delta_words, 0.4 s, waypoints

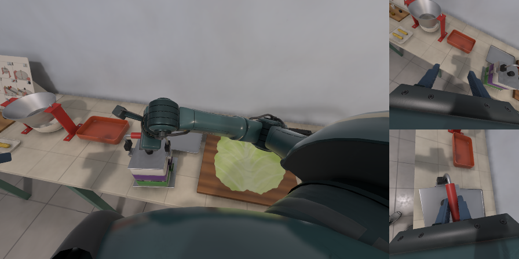R -158 387 333, -45 79 42, 3 -46 89, 19. L -466 303 192, -9 71 70, 99 1 12, 68. Base. Head -29 47. Camera 613, 0 73 68, 100 0 0

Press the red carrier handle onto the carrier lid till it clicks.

R down 7 tipaway 0 close 19 L right 0 B500500500
